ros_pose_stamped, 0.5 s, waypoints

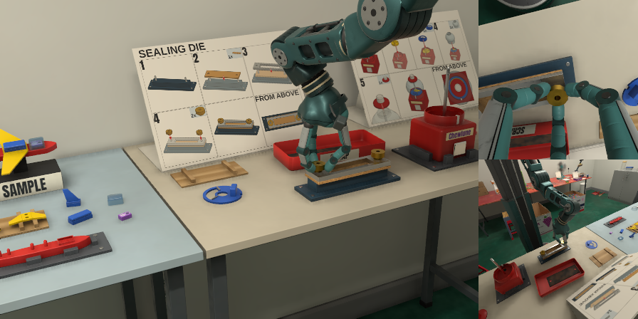R 466 -144 65, 7 3 -100, 92 37 8, 23, tips 0 -21 152, 16 9 151, -17 10 152. Base. Camera -125 799 517, 60 -71 -37, -77 -64 -4
pose: {position: {x: 0.4659, y: -0.1444, z: 0.0652}, orientation: {x: 0.559, y: 0.828, z: 0.031, w: 0.022}}
gripper: {position: 0.0232}
thumb: {thumb_x: 0.0000, thumb_y: -0.0211, thumb_z: 0.1518}
index: {index_x: 0.0163, index_y: 0.0094, index_z: 0.1513}
middle: {middle_x: -0.0171, middle_y: 0.0099, middle_z: 0.1517}
base: {forward: 0.0000, left: 0.0000, turn_left: 0.000}

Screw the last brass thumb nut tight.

pose: {position: {x: 0.4648, y: -0.1445, z: 0.0650}, orientation: {x: 0.909, y: 0.415, z: 0.016, w: 0.031}}
gripper: {position: 0.0084}
thumb: {thumb_x: 0.0000, thumb_y: -0.0046, thumb_z: 0.1443}
index: {index_x: -0.0030, index_y: -0.0012, index_z: 0.1399}
middle: {middle_x: 0.0032, middle_y: -0.0017, middle_z: 0.1393}
